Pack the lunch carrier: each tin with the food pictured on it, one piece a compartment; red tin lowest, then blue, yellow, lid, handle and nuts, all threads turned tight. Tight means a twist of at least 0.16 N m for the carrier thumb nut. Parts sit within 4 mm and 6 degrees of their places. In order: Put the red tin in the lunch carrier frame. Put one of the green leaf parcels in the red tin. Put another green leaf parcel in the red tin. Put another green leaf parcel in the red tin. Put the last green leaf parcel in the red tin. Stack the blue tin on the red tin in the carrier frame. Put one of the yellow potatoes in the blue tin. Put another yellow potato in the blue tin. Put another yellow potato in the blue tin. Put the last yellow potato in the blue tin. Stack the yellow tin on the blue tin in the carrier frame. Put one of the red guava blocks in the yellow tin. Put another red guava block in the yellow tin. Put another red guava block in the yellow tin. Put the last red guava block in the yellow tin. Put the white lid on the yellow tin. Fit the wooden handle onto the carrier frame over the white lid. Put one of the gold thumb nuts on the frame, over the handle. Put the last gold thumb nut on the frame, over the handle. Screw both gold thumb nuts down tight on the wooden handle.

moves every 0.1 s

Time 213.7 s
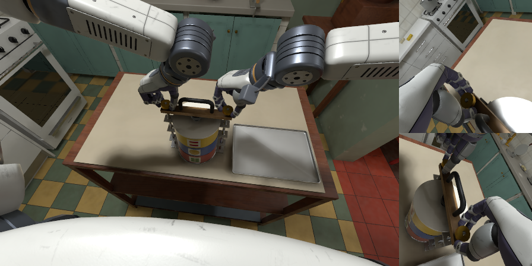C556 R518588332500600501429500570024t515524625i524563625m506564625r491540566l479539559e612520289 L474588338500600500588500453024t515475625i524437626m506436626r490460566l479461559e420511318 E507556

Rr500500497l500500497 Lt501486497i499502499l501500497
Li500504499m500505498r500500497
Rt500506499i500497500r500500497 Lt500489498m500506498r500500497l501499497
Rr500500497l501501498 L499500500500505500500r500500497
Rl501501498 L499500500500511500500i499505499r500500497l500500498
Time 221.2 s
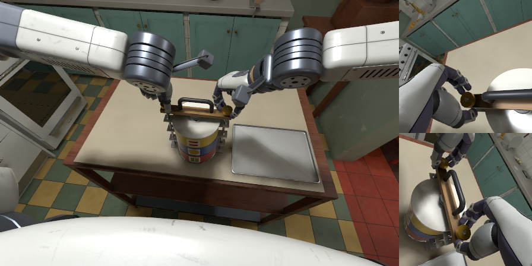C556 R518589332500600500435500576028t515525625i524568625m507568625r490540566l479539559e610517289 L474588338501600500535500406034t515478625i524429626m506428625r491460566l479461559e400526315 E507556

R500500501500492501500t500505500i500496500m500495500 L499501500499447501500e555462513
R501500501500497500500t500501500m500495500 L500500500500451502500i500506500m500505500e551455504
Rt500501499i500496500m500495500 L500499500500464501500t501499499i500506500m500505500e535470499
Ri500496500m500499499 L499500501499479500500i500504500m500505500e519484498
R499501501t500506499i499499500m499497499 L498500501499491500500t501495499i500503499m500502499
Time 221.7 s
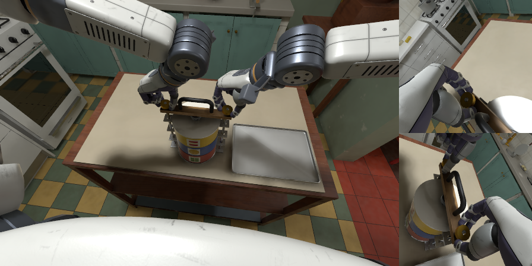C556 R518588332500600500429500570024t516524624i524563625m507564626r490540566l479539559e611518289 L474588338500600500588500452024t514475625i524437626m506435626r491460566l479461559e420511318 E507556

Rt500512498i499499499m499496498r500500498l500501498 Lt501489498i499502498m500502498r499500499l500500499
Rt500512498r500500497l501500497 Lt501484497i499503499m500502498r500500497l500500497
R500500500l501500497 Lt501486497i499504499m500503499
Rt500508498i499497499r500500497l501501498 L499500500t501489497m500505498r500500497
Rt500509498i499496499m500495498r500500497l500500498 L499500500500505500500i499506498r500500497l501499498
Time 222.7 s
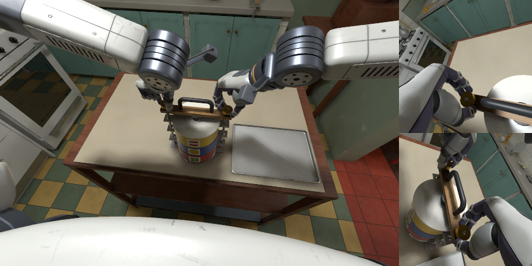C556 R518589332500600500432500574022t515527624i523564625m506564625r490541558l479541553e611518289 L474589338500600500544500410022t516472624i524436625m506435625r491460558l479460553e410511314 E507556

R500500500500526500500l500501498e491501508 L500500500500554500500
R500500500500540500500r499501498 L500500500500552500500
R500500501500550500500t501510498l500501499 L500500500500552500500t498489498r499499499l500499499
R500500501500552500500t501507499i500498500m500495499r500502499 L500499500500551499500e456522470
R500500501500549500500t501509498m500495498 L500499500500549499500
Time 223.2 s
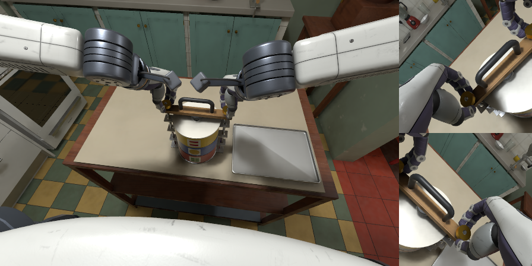C556 R518588332499600500500500600023t514527624i524564625m506564626r490542556l478542551e600516296 L474589337499600500457499410022t515472625i524435625m506434625r490459557l478459551e386520301 E507556

R501500500500545499500t501510498i500497500r500501500 L500499500500545499500t499490497m500505498r500499499l500499499
R501500500500542499500t501512497m500494498e458491517 L500499501500540499500e484511486
R500500500500546499500i499497499e454487514 L501499501500532498500
R500500500500550500500t501508498i499499499m500496498e454490512 L501499501500522498500t500492498i499505499m500504499r500499500
R500500500500553500500t502509498i499498499m499495498 L500499501500512499500t500496500i500501500m500501500
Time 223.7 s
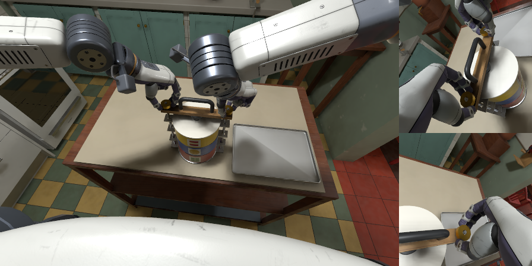C556 R518588332500600501572500569023t514527624i523564625m507565626r490543556l478542551e578511305 L475588337500600500415500447022t515472625i524435625m506434625r490458556l478458551e379525295 E507556

R501500500500552500500t501506499i500499500m499496499 Lt500501500i500499500m500499500r500501500
R501500500500541500500t501502500i500499500m500498500e476505508 Lt500503500i500497500m500497500r500501500
R500500500500525500500t500499500i500501500m501501500e484495501 Lt499504500i500495500m500495500
R500500500500506500500t500497500i500503500m501503500e491488496 Lt500505499i500494500m500495500r500501502l500502504
R500500500500491500500t500495500i500505500m500505500 Li500496500m500497500r500501506l500501503
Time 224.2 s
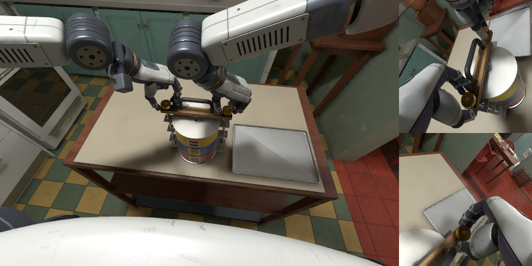C556 R518589332500600500596500529027t514525625i524566625m507567626r490543556l478542551e567510307 L474588338500600500414500448033t515478624i524429626m506429625r490459557l478459552e378525294 E507556

R500501500499472500500i500505500m500506500r500499504l500499501 Lt500501500r500501505l501502506
R501501500499457500500t500498500i500504500l501498505 Ll500501503
R501500500500448500500t501500500m500502499r500497505l500498504 L501500500500494500500t500499500r500500502l500500503
R501499500500446501500r500499505l501498506 L501500499500487500500r500500502l500500502
R500499499500450501500m499499500r500499505 L501500499499476501500e501502504
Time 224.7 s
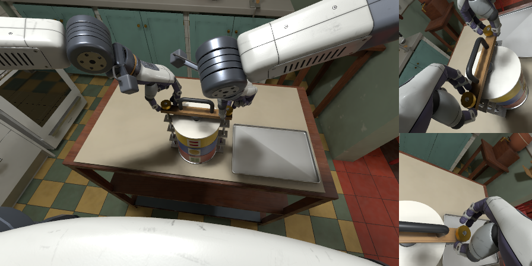C556 R518589332500600500555500583035t515522625i524571625m507572625r490540562l478539556e580509303 L474589338500600500419500442034t515478624i524428626m506428625r490460563l478460557e378525294 E507556

R500500499500455500500r500501503l501500504 L500501499499466501500r500500502l500500502e505512511
R499501500500457500500r500500502l500500502e540507483 L500501500500459500500r500500502l500500501e510513518
R499501501500454500500 L499500501500453500500r500500502
R500500500500451501500e544513478 L500500501500451500500l501501501
R502500500500452501500 L501500501500451501500
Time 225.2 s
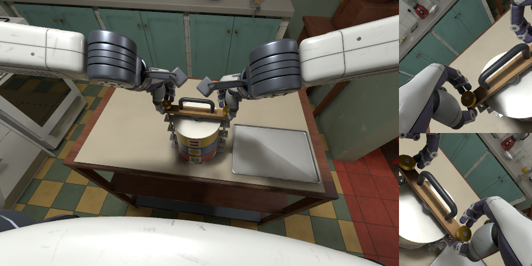C556 R518589332501600500469500595034t515522625i524571625m506571626r490540566l478539559e602514294 L474589338501600500485500401034t515478624i524428626m506428625r490460566l479461559e386527303 E507556

R502500500500454501500t500506500i500496500m500495500 L501500500500451501500
R501500501500464501500m500494500 L500500500500450501500e550485530
R499500501500476501500t500506500i500496500m500494500 L499500500500448501500t500496500i500506500m500505500
R499500501500488500500t500501500i500495500m500494500 L499501500499447501500e553478519
Rm500494499 L500501499499447501500t500496500i500506500m500505500e552470511
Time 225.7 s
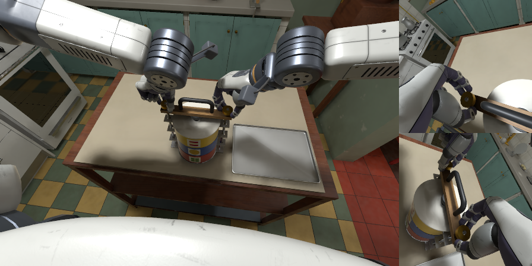C556 R518589332500600500429500571025t516525625i524565625m506564626r490540566l478539559e611518289 L474589338501600500568500426027t515475624i524434626m506433625r490460566l479461560e409519317 E507556

Ri500495500m500500499 L500499500500458501500t500496500i500506500m500505500
Rt500504499i500499500m500498499 L500499500500474501500t500501500i500506500m500505500
Rt500508498i500498499m500496498r500500499l501500499 L499500500499493500500i499501500m500505500
Rt500511497i499496498m500493498r500500497l501500497 L499500500499508500500t502495499i499503499m500501499
Rt500509498m500495499 L500500499499528500500t502489498i499504498m500502498r500500498l500499498
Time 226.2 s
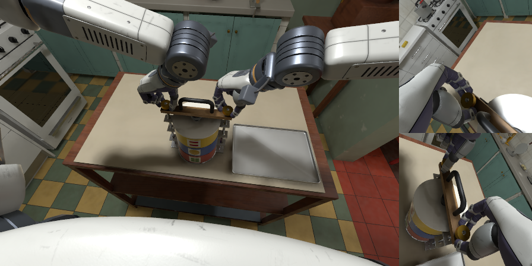C556 R518589332500600500429500571022t515526624i524564625m506563625r490540564l479539558e611518289 L474589338500600500582500443024t515475624i524437626m506436625r490460566l479461560e418514319 E507556

Ri499497499m500496499r500500497l501500497 L500500500500543500500t502486497i499505498m500502498r500500497l501500497
R499500500500506500500r500500497l501500497 L500500500500552499500t501489497i499506498l501500497
R499500500500513500500 L500500500500554499500t500490498m500504499r500500497l501500497e451508477
R500500499499528500500r500500497l500501498e491501509 L500500500500554500500r500500497
R500500500499541500500t502510498i500496499m500495498r500501498 L500500500500552500500l500500498
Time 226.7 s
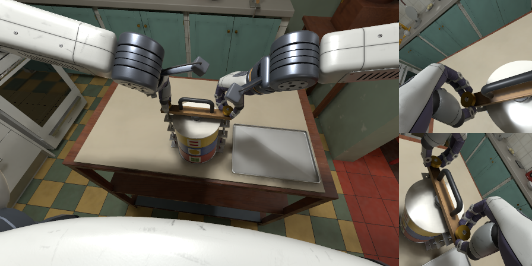C556 R518589332500600499451500587022t514527624i524565625m506564626r490540560l479539554e609518290 L474589338499600500506500400022t515473624i524436626m507436625r491460561l479461555e398517310 E507556

R500500500500550500500t502511498m500494498r500501498l500501498 L500500499500552500500r500500497l500500498
R500500500501551499500i499495499r500501498 L500500499500551499500e458521469
R500500500501549499500l500501498 L500500499500549499500r500499497l500499498
R500500500500545499500t503511497r499501498e456489520 L500499500500544499500
R500500500500544500500 L501499500500540499500
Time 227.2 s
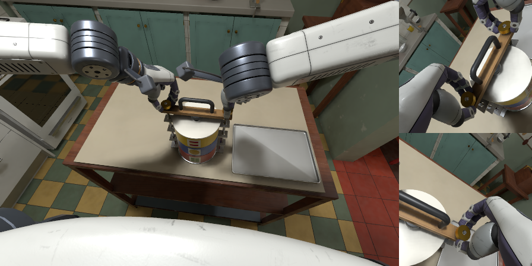C556 R518589332500600500531500595022t514527625i523564625m506563626r490541557l479541551e591514301 L474589338499600500430499428022t515473624i524436626m507436625r491459557l479460552e379527297 E507556

R500500500500547500500e454487513 L501499500500530499500i499507498r499499499l500499499
R500500500500552499500r500501499l500501499 L500499500500521499500t500493499i500505499m500503499
R499500500500554499500 L500499500500510499500t500498500i500501500m500501500r500500499
R499500500500551500500t502508498i500497499m500496498e466506511 Lt500501500i500498500m500498500r501501501l500501501
R500500500500538500500t501502500i500499500m500499500l500499501 Lt500503500i499496500m500497500e501497500
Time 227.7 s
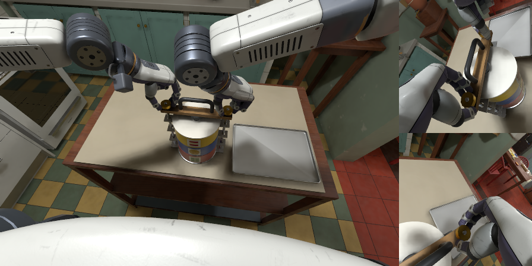C556 R518589332500600501592500538023t514526624i524564625m506563625r490542556l478542551e571512307 L474588338500600500414500448025t515475625i524435626m507435625r491459557l478460552e377529295 E507556

R500499500500523500500t500498500i500501500m500501500r500499501e484494500 Lt500505500i500493500m500493500r500500501
R499499500499504500500t501496500i500504500m500503500e491488496 Li500494500m500494500r500501502l501501502
R499500500499488500500t501495500i500506500m500506500e500487493 Lt500502500r499499504l501502503
R500500500500469500500i500506500m500508499r500499502l501499504 Lr499500504l500501505
R501500500500455500500t500499500m500507499r500499506l501499503e530500493 L500500499500499500500t500499500r500501504l500500504
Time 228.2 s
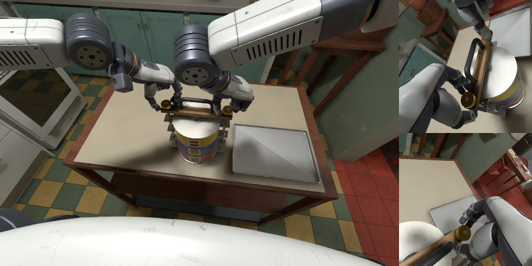C556 R518589332500600500585500553035t515521624i524570625m506571625r490541558l478540553e569508305 L474588338501600500414500448035t515479625i524428626m507428625r490459562l479462557e378529295 E507556

R501500500500447500500m500503500 L501500500500493501500r500501503
R501500500500447500500t500501500m500499500l500499504 L501500500500485501500i500501500r500500502l500500502
R500500500500451500500r500500502e543502485 L501501500500473501500r500500502e503505506
R499500500500455500500m500499500r500500502l500500504 L499501499500464500500r500500502e506515512
R499500500500454500500r500500502l501500502 L499501500500456500500e514512521
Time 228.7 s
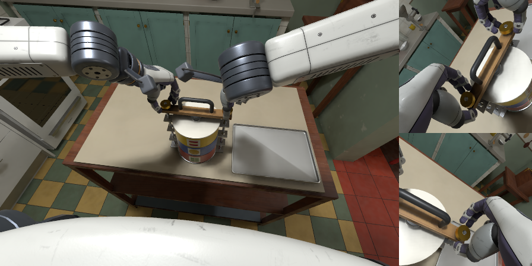C556 R518589332501600500515500599035t515522624i524571625m506571625r490540564l478539559e589510300 L474589337500600500442500418034t515478625i524429626m507428625r490460565l478461559e379531297 E507556

R500500500499451501500r500500502 L500500501500450500500
R501501500499449501500r500500502e545516477 L501500501500448500500
R502501500500451501500 L502500500500450501500
R501500500500457501500t500505500i500496500m500495500 L501500500500451501500e547484532
R500499501500469501500 L499500500499449501500
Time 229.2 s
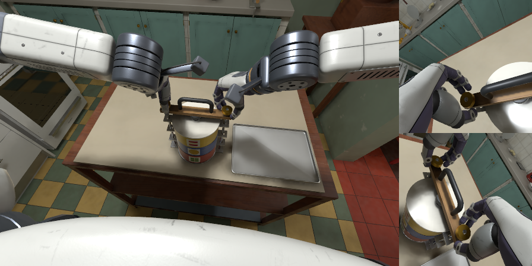C556 R518589332500600500438500578030t515524625i524570625m506569625r490540566l479539559e608517290 L474588338501600501525500403034t515478625i524429626m507428625r490460566l478461559e395527312 E507556

R499499501500481501500t500505500i500496500m500495500 L498501500499447501500t500493500i500506500m500505500e553476523
Rt500505500i500496500m500495500 L499501499499446501500e556459513
Rt500500499i500496500m500495500 L500500500500451501500i500506500m500505500e551454503
R501501500500500500500t500500499i500496500m500495500 L500499500500463501500t501499500i500507500m500506500e536469499
Ri500495500m500500499 L499500500499479501500i500502500m500505500e520484499
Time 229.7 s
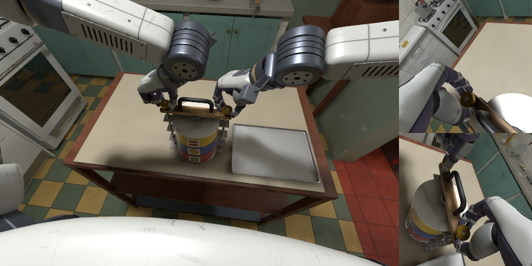C556 R517588332499600500429499571025t515525624i524564625m506564626r490540566l479539559e611518289 L474588338500600501586500449024t514474625i524436626m507434626r490460566l478461559e418512318 E507556

Rt500505500i500499500m500497499 L498500500499491500500t501495499i499503499m500502499
Rt500511498i499499499m500496498r500500498l500500498 Lt501489497i499503498m499502498r500499498l501499499
Rr500500497 Lt501485496i499504498m499503498r500500497l501499497
R500500500t500509498l501500497
Ri500497499r500500497 Lt501488497i499506498m500505498r500500497l501500497
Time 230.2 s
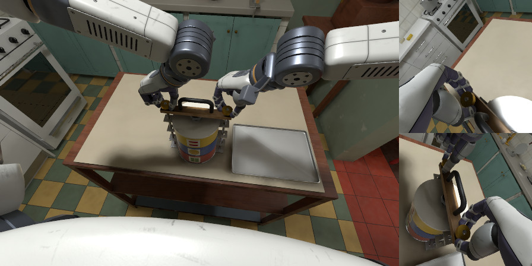C556 R518589332500600500429500571023t515527624i523565625m507564625r490540563l479539557e611518289 L474589337500600500588500453022t515472624i524436625m506435625r490460563l479460557e421511318 E507556

Rt500507499r500500497l501501497 L499499500500505500500r500500497l500500498
Rm499495498r500500497 L499499500500512500500l500500498
L499500500500527500500t500488497i499506499r500500497l500500498
Rr500501498l500501498 L499500501500542500500t499489498m500504499l500499498e470499488
R499500500500505500500 L499499500500551500500t499488497r500499497l500499498
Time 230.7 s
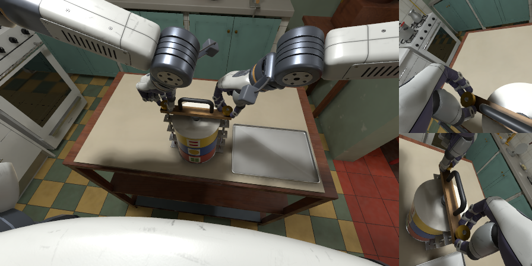C556 R518589332500600500429500571023t515526625i524564625m506564625r490540560l479540554e611518289 L474589338500600500567500426022t515473625i524436626m506435625r491460559l479460554e414511316 E507556

R499500500500512500500 L499500500500554500500t499488497l500499498e451507478
R500501500500526499500r499501498l500501499e491502509 L500500500500554499500
R500501500500540499500 L500500500500552499500r499499499l500499499
R500500501500549500500 L500500500500552499500e450521470
R500500501500551500500t501508498m500494498r500501499 L500500500500552499500
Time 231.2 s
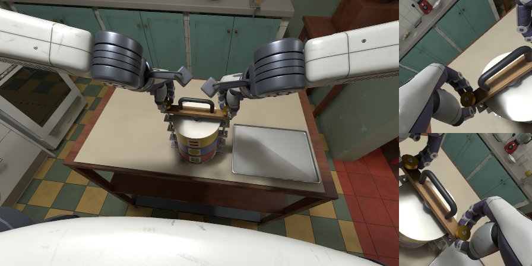C556 R518589332500600500482500598023t515526625i524564625m506564625r490542558l479542552e604517294 L474589338499600499473499404022t515472625i524436626m506435625r490459557l478458551e390517303 E507556

R500500500500549500500t501510497i499497499l500500499 L500499500500549499500t499489497r500499499
R500500500500545499500r500501499e456489520 L500499500501545499500e475515480
R500500500500542499500r500501499 L500499500501540499500
R501500500500545499500t502510498e455487514 L500499500500532499500
R501500500500550500500m500494498 L500499501500523499500t499491498i499505499r500499500
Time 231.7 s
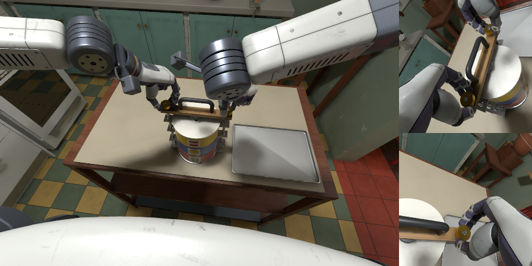C556 R518589332500600500558500581023t515526624i523564625m506564625r490543557l478542551e583512304 L474589337499600500418499443022t514472625i524436626m506434625r490458556l478458551e379524295 E507556

R500500500500553500500t501507499i500498500m500495498e458497511 L500499501500512499500t500497499i500502499m500502499
R500500500500552500500t501506499i500499500m500496499 Lt500501500i500499500m500499500r500501500
R500499500500541499500t500502500i500499500m500498500 Lt500503500i500497500m500497500r500501500
R500500500500525500500t500499500i500501500m500501500e484498502 Lt500504500i500495500m500495500
R500500500500507500500t500497500i500503500m500503500e490488496 Lt500505500i499493500m500494500r500501502l500501503
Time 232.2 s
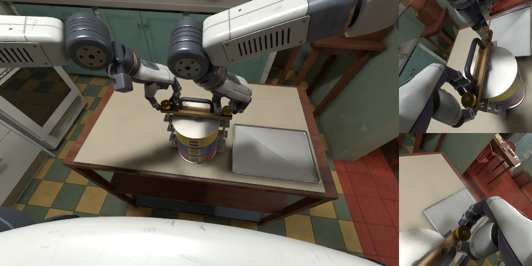C556 R518588332500600500596500527025t514525625i524565625m506566626r490543556l478542551e568512307 L474588338500600500414500448030t514476625i524432626m506430625r490458556l478458551e378525294 E507556

R500500499500491500500t501495500i500505500m500504500 Li499495500m500497500r500501506
R500500499500472500500i500504500m500503500 Lt500501500i499498500l501503504
R501500500500457500500t500499500m500504500r500499502l500499501 Ll501501505
R501500501500448500500i500502500r500497504l501497503 L501500500500495500500r500500502
R500500500500446500500t500501500r500498506l501498505 L501500500500487500500r500500502
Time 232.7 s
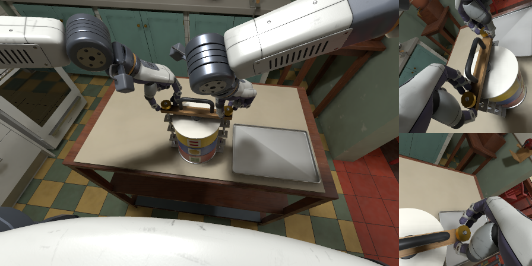C556 R518589332500600500563500578033t515522624i524570625m506571626r490541559l479540553e576508304 L474588338500600500417500444035t514478625i523428626m506428625r490460563l479460558e378525294 E507556

R500500500500450500500r500500504l500499503 L501500499500476501500r500500502l500500502e502501504
R500500499500455500500r500500503l500500502 L500500499500466501500r500500502e505510511
R500500500500457501500r500500502l500500502 L500500500500459500500r500500502e511512518
R500500500499454501500r500500502 L500500501500453500500
R500500500499452500500r500500502e543515479 L501501501500451500500
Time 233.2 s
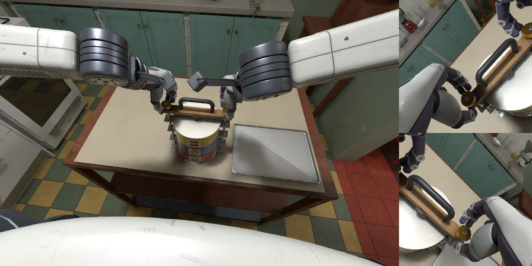C556 R518589332500600500494500600034t515522624i524570625m506571626r490541564l478539557e598512296 L474589338500600500460500408035t514478625i523428626m506428625r490460566l479461560e383528301 E507556

R501500500500451500500i500501501r500500502l501500502 L501500500500450500500
R501500500500454501500t500505500i500496501m500494500e530512481 L500500500500452500500
R500500501500464501500i500495500 L499500500499450501500e550484529
R499499502500476501500t500505500i500493500m500494500l500500501 L499501500499447501500t501494500i500506500m500505500
R500500501500488501500t500502500i500493500m500494500 L500500500499446501500i500507500e553481521
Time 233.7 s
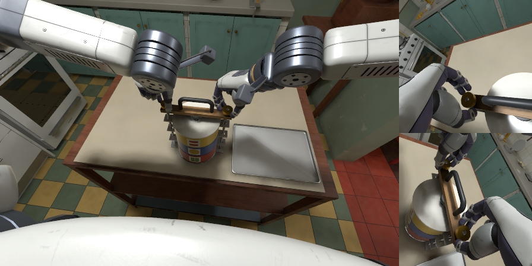C556 R518588332500600500430500572025t515525625i524565626m506565626r490541566l479539559e610517289 L474588338501600500554500416029t515475625i523431626m506431626r490460566l479461560e404521315 E507556

Rt500500499i500494500m500499500 L500501500499448501500t500494500i500507500m500505500e551471511
Rt500503499i500498499m500498499 L500499500500459501500t500499500i500507500m500506500e538474504
Rt500508498i499497498m500497498r500500499l500500499 L499499499500474501500i500507500e520494504
Rt500512498i499494498m500494498r500500497l501500497 L499500500499492501500i500502499m500506499
Rt500510498m500495498 L499501500499509500500t502493499i500504499m500502499
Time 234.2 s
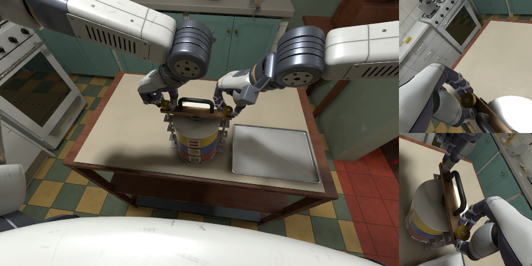C556 R518589332500600500429500571023t515526624i524564626m506564625r490541565l479539558e611518288 L474588338500600501587501450024t513476625i524437627m506437626r490460566l479461560e419514319 E507556

Rt500508499i499495499m500497499r500500497 L500500499499528500500t502488497i499505498m500502498r500500498l500500498
Rr500500497l500500498 L500500499499543500500t502486497i499506498r500500497
R499500500500505500500l500500498 L500500500500551500500t500490498i499506498l501500497e458503482
R499501500500513499500m500496498r500500497l500500498 L500500500500553499500i499507498r500500497
R500501500499528499500e491503510 L500500500500553499500t500490497m500503499r500500497l501499498e449512474
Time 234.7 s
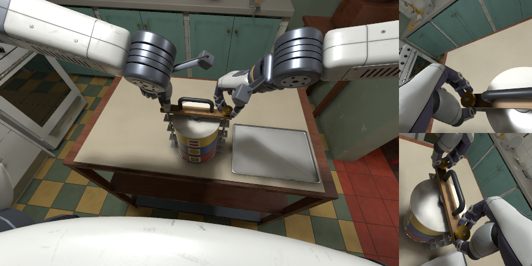C556 R518588332500600500438500579023t514527625i524564626m507564625r490540560l479539555e610517289 L474588338500600500525500403022t514473625i524436626m506436625r490460562l479461557e403516312 E507556

R500501500500542500500t502508498r500501498l500501498 L500500500500552499500t500489497i499508498m500504499l500500498
R500501500500549500500t503509497i499494498m499495498r500501498 L500500500500551500500t500488497r500500497l500500498
R500500500500551500500t503511497l500501498 L500500499500551500500l500500498e460520470
R500500500500549499500r499501498 L500499499500549499500r500499497l500499498
R500500500501545499500l500501499e455487519 L500499499500545498500
